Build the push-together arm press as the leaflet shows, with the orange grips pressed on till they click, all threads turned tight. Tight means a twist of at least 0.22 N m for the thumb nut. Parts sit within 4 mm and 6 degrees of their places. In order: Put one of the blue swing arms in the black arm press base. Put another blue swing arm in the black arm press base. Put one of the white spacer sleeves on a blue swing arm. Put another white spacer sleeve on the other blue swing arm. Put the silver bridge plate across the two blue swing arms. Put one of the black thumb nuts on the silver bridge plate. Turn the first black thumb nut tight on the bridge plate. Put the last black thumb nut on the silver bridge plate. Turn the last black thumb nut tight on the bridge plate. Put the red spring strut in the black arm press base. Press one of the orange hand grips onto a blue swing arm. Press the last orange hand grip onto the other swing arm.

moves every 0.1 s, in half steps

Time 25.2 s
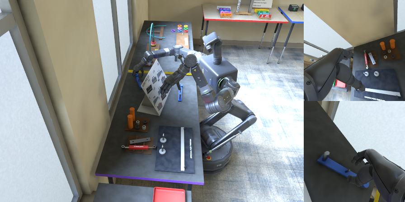C539 R471812722499600500404499472042t515518625i524575626m506575625r490540566l478539559e565766764 L529718544500600500595500532096t515512623i521394624m504394625r487393622l472396602e594729522

hold
hold
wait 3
R500494500
hold
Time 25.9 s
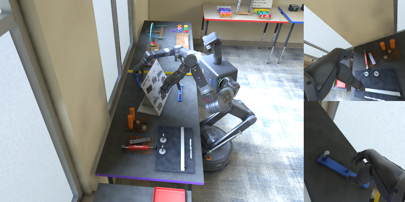C539 R471811722499600500404499472042t515518625i524575626m506575625r490540566l478539559e565766764 L529718544500600500595500532096t515512623i521394624m504394625r487393622l472396602e594729522

hold
R503498499
hold
R503502499
R503516499
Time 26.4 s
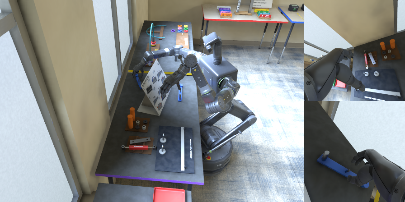C539 R471812722499600500404499472042t515518625i524575626m506575625r490540566l478539559e565766764 L529718544500600500595500532096t515512623i521394624m504394625r487393622l472396602e594729522

R504532500
R503548502
R502550501
R501542498
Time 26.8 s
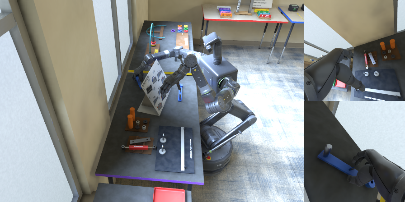C539 R471821722500600500404500472042t515518625i524575626m506575625r490540566l478539559e565769763 L529718544500600500595500532096t515512623i521394624m504394625r487393622l472396602e594729522

R503528499
R503514499
hold
hold
hold
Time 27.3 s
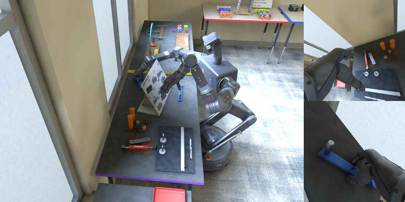C539 R471824722500600500404500472042t515518624i524575626m506575625r490540566l478539559e566770763 L529718544500600500595500532096t515512623i521394624m504394625r487393622l472396602e594729522

hold
Rt500502500i500498500m500499500
Rt500506500i500495500m500495500
Ri500495500
Rt500506500i500494500m500495500
Rt500505500i500494500m500495500
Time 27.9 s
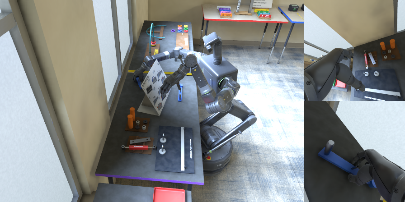C539 R472824722500600500404500472032t515523625i524570626m506570625r490540566l478539559e565770763 L529718544500600500595500532096t515512623i521394624m504394625r487393622l472396602e594729522

Rt500505500i500494500m500495500
Rt500505500i500494500m500495500
Rt500503500i500499500m500495500
Rt500504499i499497499m500499499
Rt501515496i499493497m500495497r500500498l501501499
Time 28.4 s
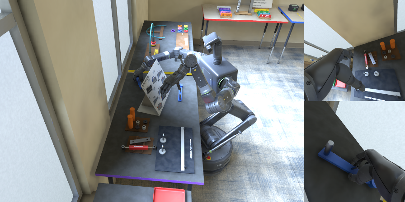C539 R471824722500600500404500472025t515525625i524565626m506565625r490540566l478539559e565770763 L529718544500600500595500532096t515512623i521394624m504394625r487393622l472396602e594729522

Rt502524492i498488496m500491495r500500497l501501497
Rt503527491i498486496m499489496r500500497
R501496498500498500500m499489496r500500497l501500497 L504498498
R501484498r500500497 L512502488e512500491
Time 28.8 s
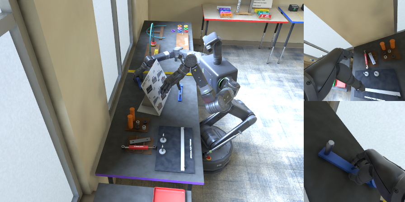C539 R472824722500600500404500472022t515527624i524564626m506565625r490540562l479539556e565770763 L529718544500600500595500532096t515512623i521394624m504394625r487393622l472396602e594729522

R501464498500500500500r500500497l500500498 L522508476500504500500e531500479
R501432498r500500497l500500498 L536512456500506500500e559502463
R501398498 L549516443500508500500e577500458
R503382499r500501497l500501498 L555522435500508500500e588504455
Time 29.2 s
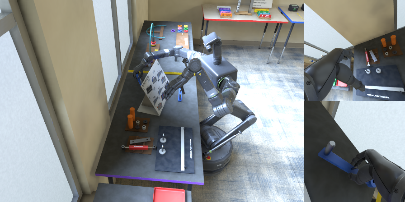C539 R471811722500600500404500472022t515527624i524564626m506565625r491540559l479540553e565767764 L536721536500600500596500528096t515512623i521394624m504394625r487393622l472396602e604730516

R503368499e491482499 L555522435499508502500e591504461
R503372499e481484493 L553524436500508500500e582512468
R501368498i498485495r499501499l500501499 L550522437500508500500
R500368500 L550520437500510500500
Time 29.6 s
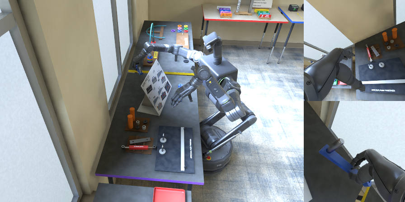C539 R471787722500600500404500472021t515528624i524565626m506563624r490541557l479541552e562763763 L546726524500600499597500522096t515512623i521394624m504394625r487393622l472396602e620732510

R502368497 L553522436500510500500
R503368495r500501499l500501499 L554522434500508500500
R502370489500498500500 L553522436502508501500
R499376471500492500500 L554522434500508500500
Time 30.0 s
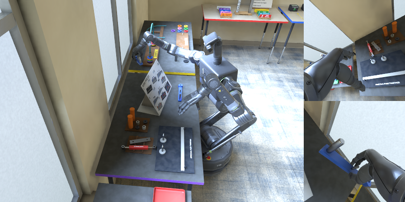C539 R471762721500600500404500471021t515528624i524565626m506563624r490542556l478542551e553760757 L555731512500600500599500516096t515512623i521394624m504394625r487393622l472396602e632737507

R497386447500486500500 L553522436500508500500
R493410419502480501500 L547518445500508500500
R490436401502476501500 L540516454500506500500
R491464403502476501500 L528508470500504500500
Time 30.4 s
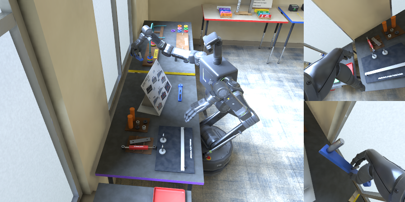C539 R470747705500600500409500458021t515528624i524565626m506563625r490542556l478542551e539755744 L564734501500600500599500512096t515512623i521394624m504394625r487393622l472396602e641741506

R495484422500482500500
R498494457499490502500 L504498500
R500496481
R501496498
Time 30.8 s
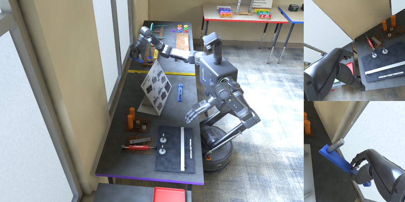C539 R469746697500600500412500453021t515528624i524565626m506563625r490542556l478542551e535754737 L564735500500600500599500511096t515512623i521394624m504394625r487393622l472396602e643741506

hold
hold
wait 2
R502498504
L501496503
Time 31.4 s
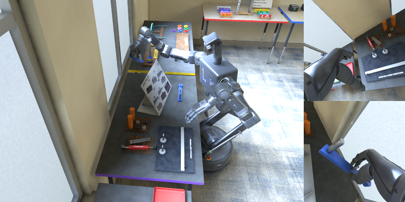C539 R469747697499600500412500453021t515528624i524565626m506563625r490542556l478542551e535754737 L564735500500600500599500511096t515512623i521394624m504394625r487393622l472396602e643741506

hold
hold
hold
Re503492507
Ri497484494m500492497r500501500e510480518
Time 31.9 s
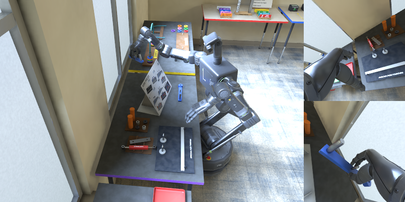C539 R469747697499600500412500453021t515528624i524565626m506563625r490542556l478542551e535754738 L564735501500600500599500511096t515512623i521394624m504394625r487393622l472396602e643741506

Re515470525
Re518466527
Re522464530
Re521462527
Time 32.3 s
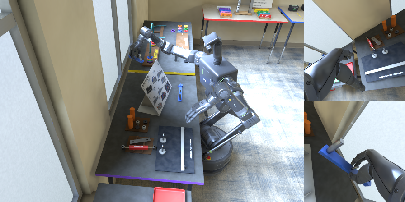C539 R469747697499600500412500453021t514528624i523565626m506563625r490543556l478542551e539748743 L564735501500600500599500511096t515512623i521394624m504394625r487393622l472396602e642741506

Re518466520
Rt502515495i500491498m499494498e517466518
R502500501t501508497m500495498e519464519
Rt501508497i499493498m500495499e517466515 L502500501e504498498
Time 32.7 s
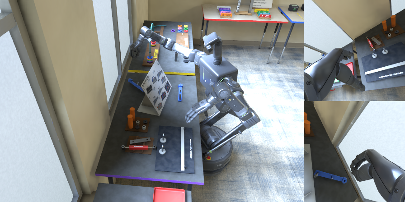C539 R469746697499600500412500453000t516547619i523555623m506554621r490543556l478542551e542741747 L564735501500600500599500511096t515512623i521394624m504394625r487393622l472396602e642741506

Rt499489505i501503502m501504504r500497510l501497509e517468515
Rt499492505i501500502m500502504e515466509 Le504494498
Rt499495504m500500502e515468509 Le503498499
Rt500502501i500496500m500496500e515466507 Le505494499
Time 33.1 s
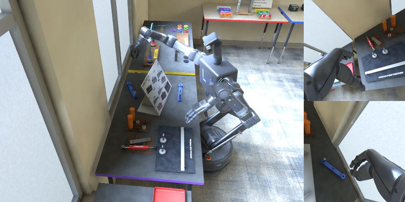C539 R469747697499600500412500453001t515539624i524555626m506556625r490540566l479539559e546735750 L564734501500600500599500511096t515512623i521394624m504394625r487393622l472396602e643741506

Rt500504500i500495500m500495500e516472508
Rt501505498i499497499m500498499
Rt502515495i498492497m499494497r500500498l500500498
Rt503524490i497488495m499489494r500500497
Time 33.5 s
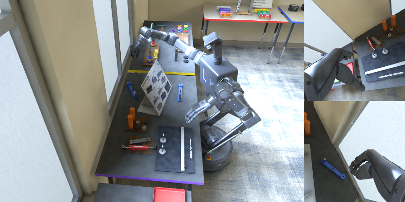C539 R469747697499600500412500453000t515543623i523551625m506552624r490540566l479539559e548731751 L564735501500600500599500511096t515512623i521394624m504394625r487393622l472396602e643741506

Rt502516494i498492497m500493497r500500497l501500497
Rt501505498i499496498m500498499r500500497l501501497
Rt500500499i499499499m499500500r500500497
R499506506498500499500t500497500i500501500m499503501r500500498l500500499
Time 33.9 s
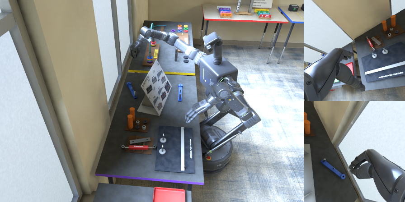C539 R469747697499600500412499453000t515544623i524551625m506551625r490540562l479540556e548731751 L564735501500600500599500511096t515512623i521394624m504394625r487393622l472396602e643741506

R489524514497502498500t499486502i502512502m500514502r500500501l501500501
R477548526493506496500t500473501i502525501m501526501r500500502l500499503
R467572536490508494500t500471500i501526500m500525500l500499503
R459586545487510494500i499518499m500517499r500500502e503528511
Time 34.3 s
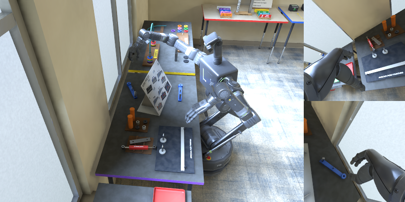C539 R465755701502600496411500455038t515521625i526573626m506575626r490540563l479539558e548734752 L564735501500600500599500511096t515512623i521394624m504394625r487393622l472396602e643741506

R455592548485510493500t500491500i498508499r500500502l500500502e500524507
R456592546487510494500r500500502
R458592542487510494500r500500502
R462592536488508497500
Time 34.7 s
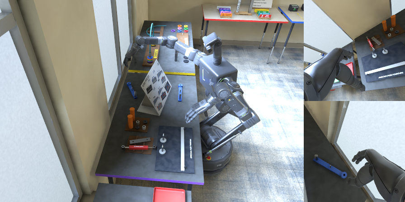C539 R456773709506599487408501461055t515511625i524581626m506582625r490540565l479539560e547740752 L564735501500600500599500511096t515512623i521394624m504394625r487393622l472396602e642741506

R468594530489508498500
R474594519492506498500
R479594511494506499500
R485594502496504500500
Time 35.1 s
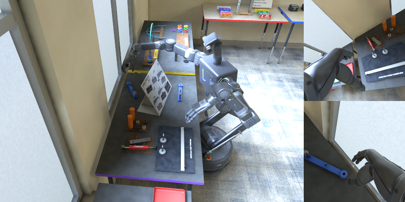C539 R450792713508598480406500465055t515511625i524581626m506582625r490540566l479539560e544747750 L564735501500600500599500511096t515512623i521394624m504394625r487393622l472396602e642741506

R489588496497502501500
R495580490e489524487
R498566487e491518488
R501544491
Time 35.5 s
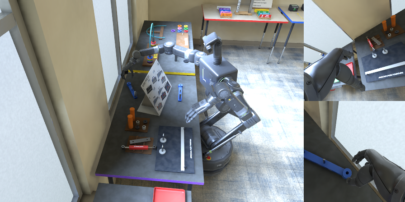C539 R448808711507598479406500466055t515511625i524581626m506582625r490540566l479539560e542752748 L564734501500600500599500511096t515512623i521394624m504394625r487393622l472396602e643741506

R502524497
hold
hold
hold
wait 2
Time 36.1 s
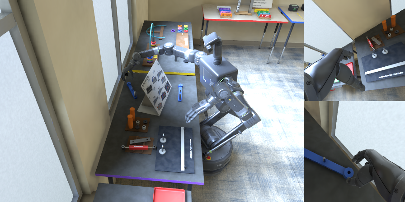C539 R449812711507598479406500466055t515511625i524581626m506582625r490540566l479539560e542753747 L564735501500600500599500511096t515512623i521394624m504394625r487393622l472396602e643741506

R501496498
hold
hold
hold
R502512501
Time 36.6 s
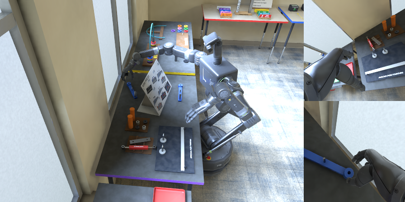C539 R448811711507598479406500466055t515511625i524581626m506582625r490540566l479539560e542753747 L564735501500600500599500511096t515512623i521394624m504394625r487393622l472396602e643741506

R502528501
R502542501
R502544501
R502540501
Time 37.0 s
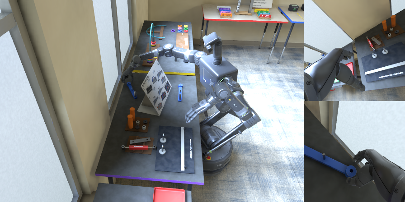C539 R449819711508598479406500466055t515511625i524581626m506582625r490540566l479539560e541756746 L564735501500600500599500511096t515512623i521394624m504394625r487393622l472396602e643741506

R502530501
R502514501
R503504499
hold
